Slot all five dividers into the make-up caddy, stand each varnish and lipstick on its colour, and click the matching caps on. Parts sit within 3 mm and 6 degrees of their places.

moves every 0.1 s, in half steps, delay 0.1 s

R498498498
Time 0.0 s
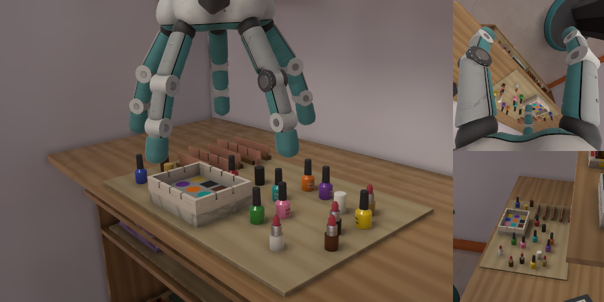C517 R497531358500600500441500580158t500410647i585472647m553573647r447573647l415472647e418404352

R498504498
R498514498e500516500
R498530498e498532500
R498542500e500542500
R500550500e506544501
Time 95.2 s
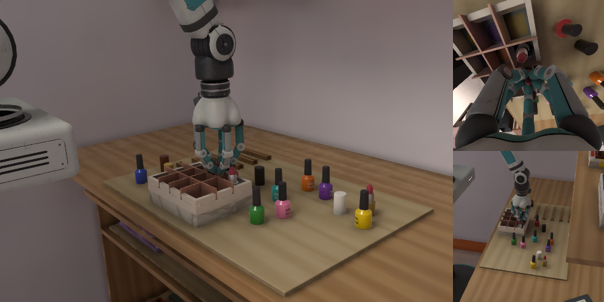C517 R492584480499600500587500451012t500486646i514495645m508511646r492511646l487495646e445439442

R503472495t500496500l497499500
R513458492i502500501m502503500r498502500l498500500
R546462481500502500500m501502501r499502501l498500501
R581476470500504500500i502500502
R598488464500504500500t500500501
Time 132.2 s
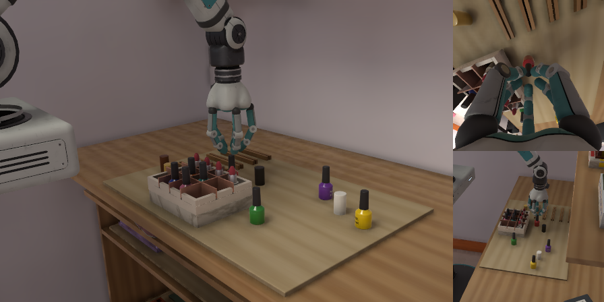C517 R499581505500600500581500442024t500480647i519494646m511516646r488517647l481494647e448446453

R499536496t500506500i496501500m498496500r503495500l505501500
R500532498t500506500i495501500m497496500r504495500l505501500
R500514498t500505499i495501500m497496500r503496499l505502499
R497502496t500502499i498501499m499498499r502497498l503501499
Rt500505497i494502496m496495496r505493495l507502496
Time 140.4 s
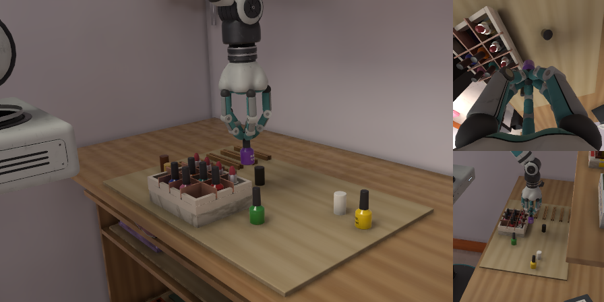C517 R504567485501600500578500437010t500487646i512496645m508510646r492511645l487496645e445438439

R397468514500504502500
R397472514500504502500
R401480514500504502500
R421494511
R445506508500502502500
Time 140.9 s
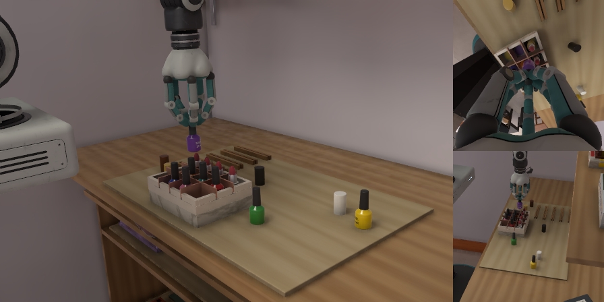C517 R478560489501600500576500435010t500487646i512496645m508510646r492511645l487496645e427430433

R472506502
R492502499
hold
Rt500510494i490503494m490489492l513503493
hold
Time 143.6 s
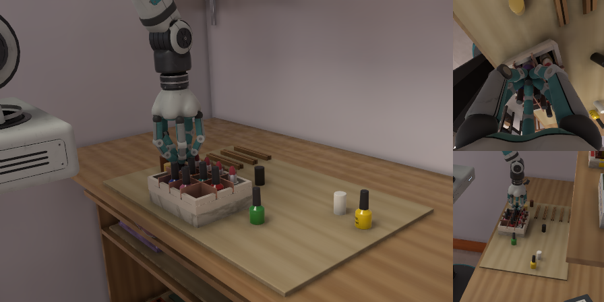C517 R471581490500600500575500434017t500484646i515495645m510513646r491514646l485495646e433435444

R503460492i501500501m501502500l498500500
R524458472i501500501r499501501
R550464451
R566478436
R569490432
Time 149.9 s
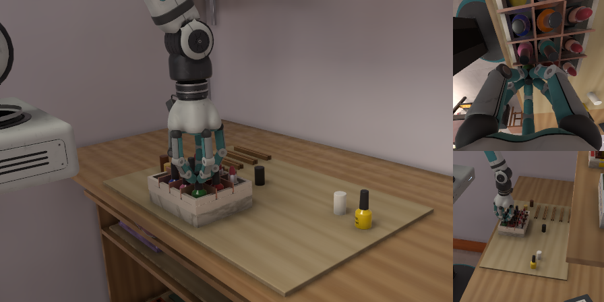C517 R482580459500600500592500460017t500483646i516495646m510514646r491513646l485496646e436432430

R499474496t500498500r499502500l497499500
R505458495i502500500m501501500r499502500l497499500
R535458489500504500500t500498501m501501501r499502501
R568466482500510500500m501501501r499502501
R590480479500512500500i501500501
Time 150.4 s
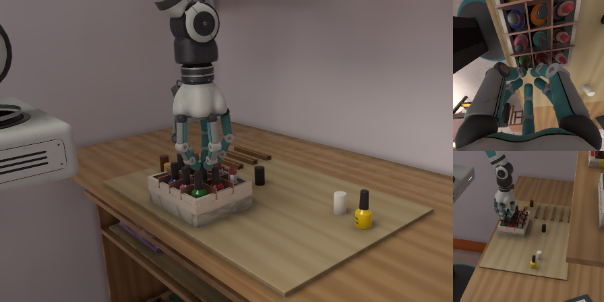C517 R487572458500600500591500458023t500480646i519494646m511516646r489515646l481494646e432430427

R596492478500510500500
R598496478500510500500
R598498478500510498500
R596500476500512498500
R594500477500512498500
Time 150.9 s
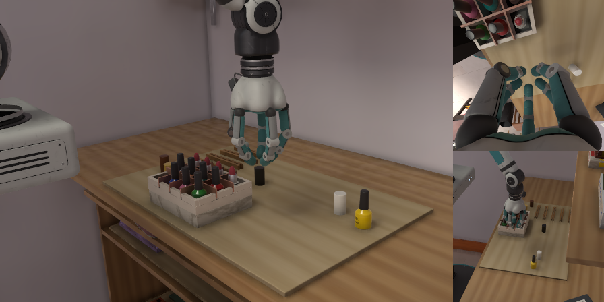C517 R514571453500600500586501449024t500480647i520494647m512516647r489516647l481494646e446435427

R596500478500510498500
R596502478500510500500
R594506479500510500500
R594510479500510498500
R592518477500512498500
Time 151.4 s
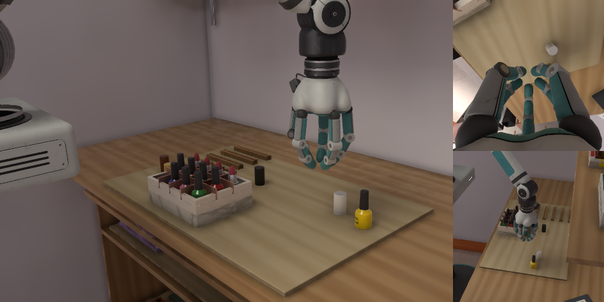C517 R541572447499600500580501440024t500480647i520494647m512516647r489516647l481494646e462446427

R584526480500512498500
R561534485500508498500
R533536491500504498500
R514522496
R502506498500502498500
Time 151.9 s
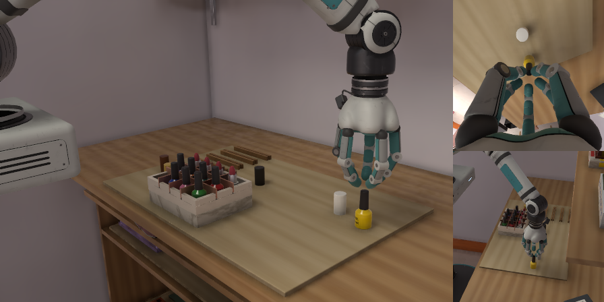C517 R559581443499600500575501434024t500480647i520494647m512516647r489516647l481494646e476459426

hold
hold
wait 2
R498498502
hold
R496498501
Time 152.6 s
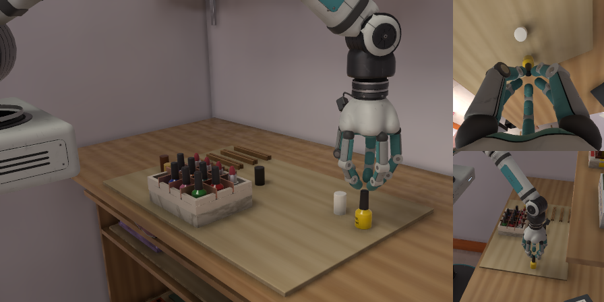C517 R559581443500600500575500434024t500480647i520494647m512516647r489516647l481494646e477460426

hold
hold
hold
R500518498t500504500i496501500m498497500r502497500l503501500
R500536498t500505500i494501500m497496500r503496500l504501500
R498532498t500505500i494502500m497496500r503496500l504501500
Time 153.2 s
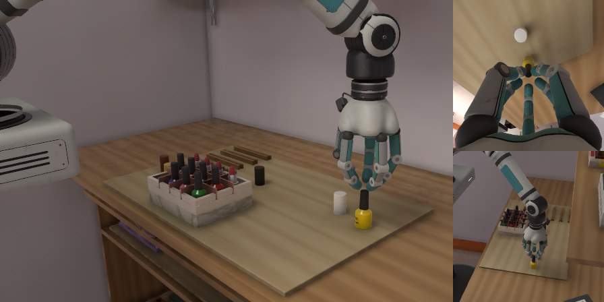C517 R559582444500600500575500434023t500481647i519494647m512516647r489516647l481494646e477461426

R498514498t500505500i494502500m497495500r503495500l505501500
R498502498t500501500i497501499m499498499r501498499l501500500
Rt500504497i493502496m496494496r504494496l506502497
Rt500508495i488504492m493490493r507490493l511504493
R496496501t500511494i486505491m491489492r509488492l514505492
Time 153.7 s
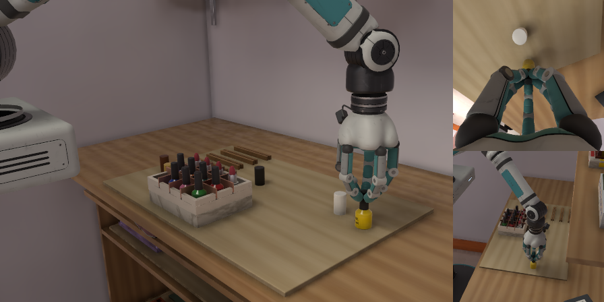C517 R559587444500600500575500434013t500485647i513496647m509512647r491512647l485495647e479463427

R486480504m492489492r509488492l513504492
R473462510
R448454521
R426454531
R414458536
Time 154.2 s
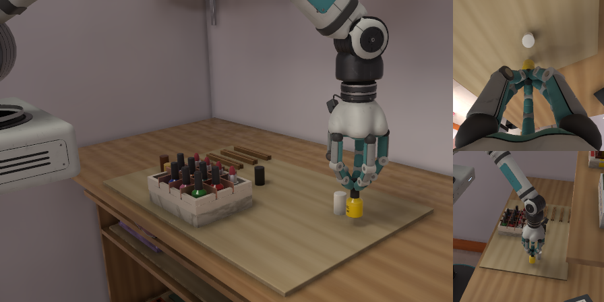C517 R553581446500600500575500433010t500487646i512496646m508510646r492511646l487496646e473456427

R412462537
R412466537
R410468537
R410468537
R410470535
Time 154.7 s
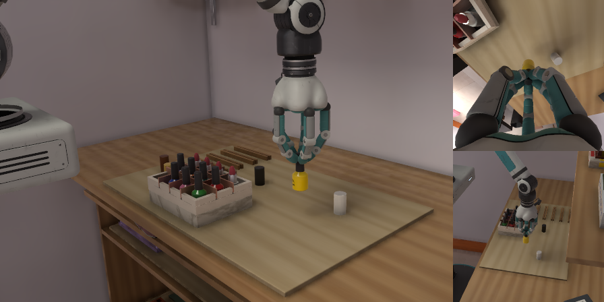C517 R528571456501600500575499434010t500487646i512496646m508510646r492511646l487496646e456441430

R410472535
R410472537
R410474537
R410476537
R410476537
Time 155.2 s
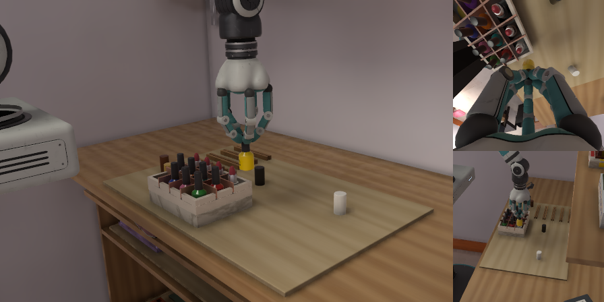C517 R503564467501600500575499434010t500487646i512496646m508510646r492511646l487496646e438432429

R408478537i486503491r509489491
R408482537
R408484537
R410490537
R414498534
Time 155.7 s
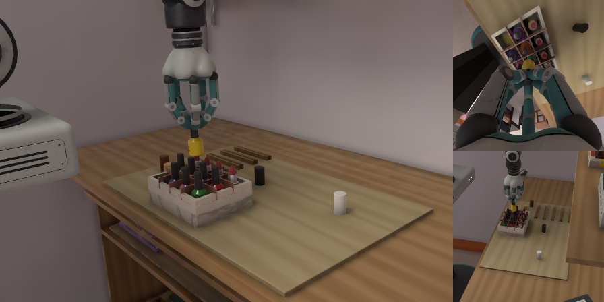C517 R478558478501600500575499434010t500487646i512496646m508510646r492511646l487496646e422428426

R433512526
R458520516
R481516507
Ri487503492r509489492
hold
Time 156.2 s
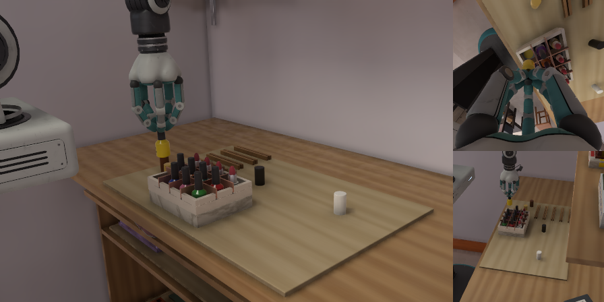C517 R462561484501600500575499434010t500487646i512496646m508510646r492511646l487496646e418427426

hold
hold
hold
R501500496
hold
R501498496
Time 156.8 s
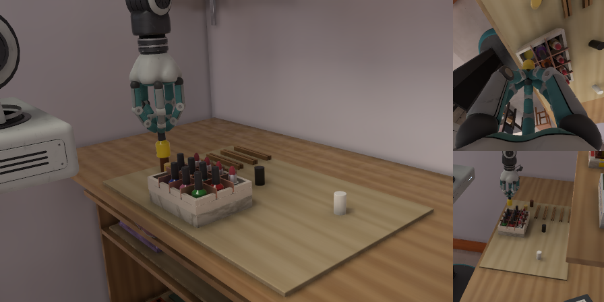C517 R462562484500600500575500434010t500487646i512496646m508510646r492511646l487496646e419427426

hold
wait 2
R500514498
R500530498
R500544498
R499552496
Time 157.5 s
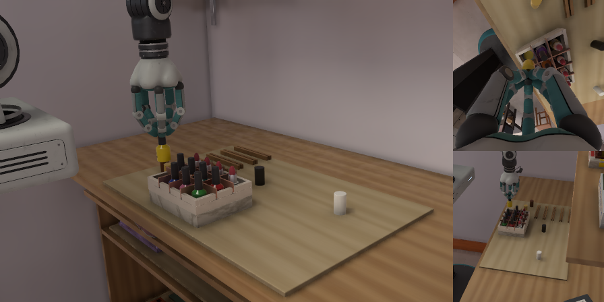C517 R463565484500600500575500434010t500487646i512496646m508510646r492511646l487496646e420428429

R499552496
R499548496
R499538496
R499526496
R500512498
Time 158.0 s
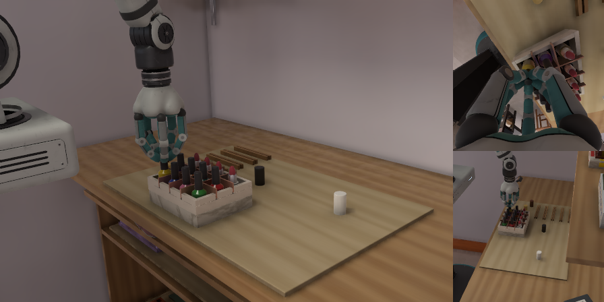C517 R463579484500600500575500434010t500487646i512496646m508510646r492511646l487496646e428432438

Rt500510494m493490493l513504492
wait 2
Rt500505497i494502496m496495496r505494496l507502496
R500500498t500500501i499500500m500499500r500499500l500500501
Rt500499500i501500500m500501500r499500500l499500500
R499502496r499501500
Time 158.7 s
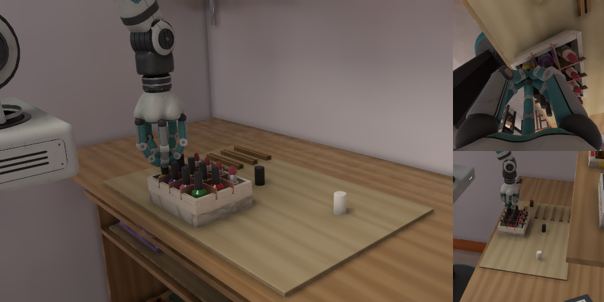C517 R463580484500600500575500434012t500486647i513496646m508511646r492512646l486496646e429432440

R499502496t500499499i501500499m500501499l499500499
Rt500499500m501501500
R500498498t500495500i505498500m503504500r497504500l495498500
R500492498t500491500i509497500m506508500r494508499l491497500
R499472496i508497501m505507500r495507500l492497501
R506458499500498500500l495498501
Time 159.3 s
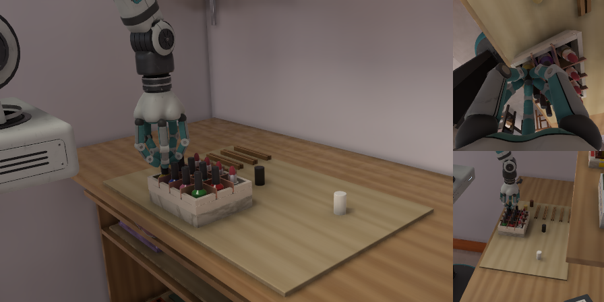C517 R463580484500600500575500434022t500481646i518494646m511515646r489515646l482494645e429432439

R538464511500486500500m501502501
R574480524500476500500t500499501
R593494531500472500500
R598498533500470500500
R597500531500468500500
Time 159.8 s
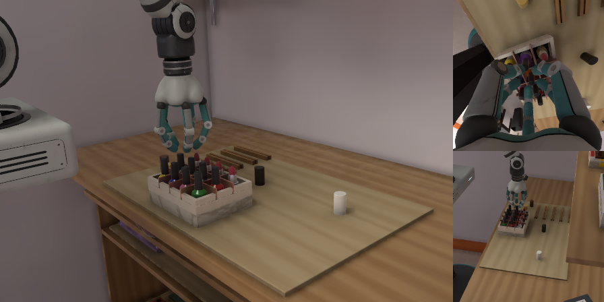C517 R476573489500600500584500446033t500475647i523493647m514520647r486520646l477492646e432433439

R595500531500468500500
R595506529502470498500
R593514529502470498500
R585528528500470500500
R576542524500472500500
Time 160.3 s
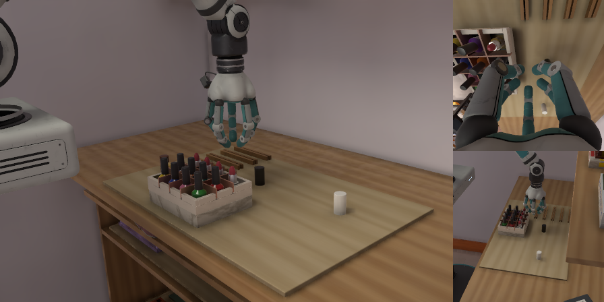C517 R503575498500600500596500473033t500475647i523492647m514520647r486520646l477492646e447443448

R551550515502478498500
R525548507502486498500
R506528501
R500508498
hold
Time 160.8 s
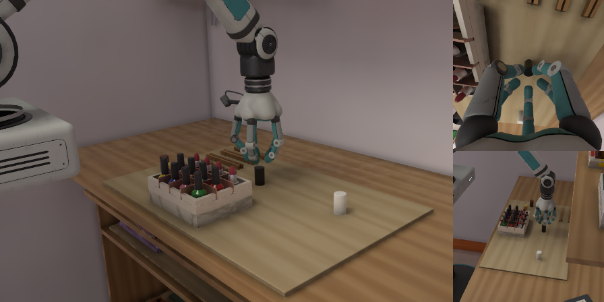C517 R515587503499600500600501490033t500475647i523492647m514520647r486520646l477492646e458455454

hold
R500522498t500503500i498501500m499498500r500500501l501501500
R500544498t500506500i495502500m497495500r502497501l504502500
R500538498m495493500r505494500l508503500
R500516498t500506500i495502500m497496500r505494500l505501500
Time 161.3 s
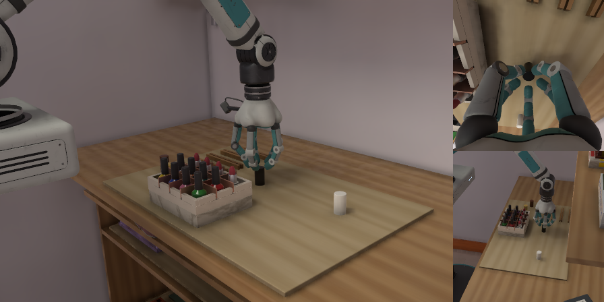C517 R515591503500600500600500490032t500477647i522493647m514519647r485520647l477493646e460457456

Rt500506500i495502500m497495500r504495500l505501500
R497500496t500501499m499498499r501499499l501500499
Rt500511493i484505491m489485490r510486490l516505491
R497498496t500519487i474508480m482476479r516477480l527509481
R491478493500498500500t500520488i474508480m483476480r516477481l527509481
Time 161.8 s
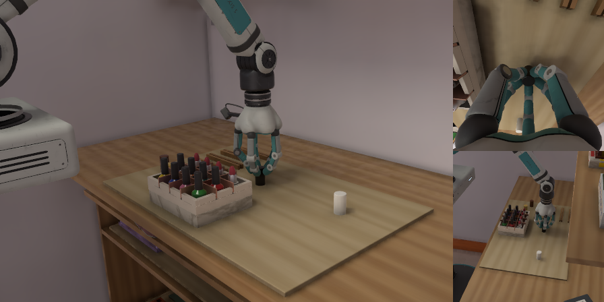C517 R515594503500600500600500490021t500482647i517495648m511515648r489515647l482494647e461459457

R480456489t500516490i478508484m485479483r514480484l523509484
R461442479500496500500t500518489i477509483m485477482r515478483l525510483
R443438470500492500500i476509483m484477481r516478482l526510482
R432436465500492500500t500520488i474510481m483475479r517476480l528511480
R430438463500494500500
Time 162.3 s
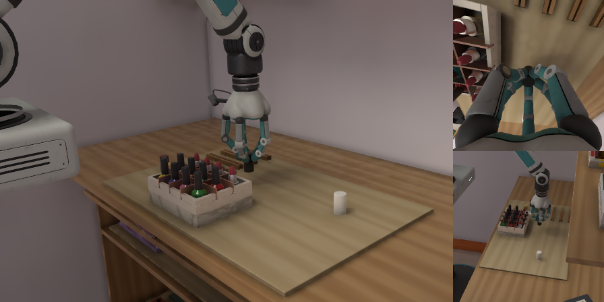C517 R508585500500600500600500493017t500484646i515495646m509514646r490514646l484494646e452448451

R428442464500494502500t500522485i471511477m481472475r518473476l531512476
R430450465500494502500t500524483i468512473m479470471r520470472l533512473
R443468472498494500500t500525482i467512471m479469469r521469471l534513471
R458484478498496500500
R478494487500498502500t500523485i469511475m480471473r519471474l532512475
